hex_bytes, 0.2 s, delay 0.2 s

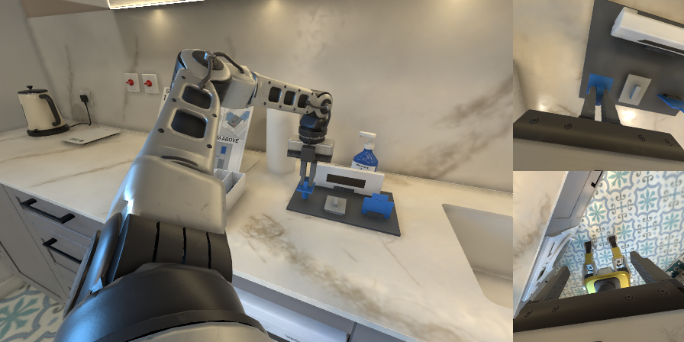R 228 140 -19, 0 100 0, 38 0 -93, 110. L 140 315 558, 0 100 0, 92 0 -38, 11. Head 68 27. Camera 388, 0 45 89, 100 0 0

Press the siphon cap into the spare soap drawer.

8008008008008008000007B0689729800800800FFF800800
